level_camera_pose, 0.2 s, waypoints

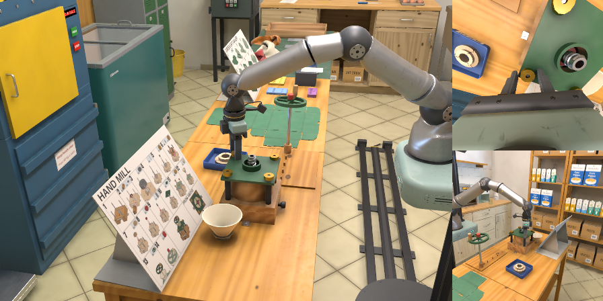R 16 692 1326, 1 100 -1, 26 -1 -97, 42. Base. Camera 851, -1 46 89, 100 2 0
R504673581501600499526499403042 B500500500

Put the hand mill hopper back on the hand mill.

R504668581501600499527499404042
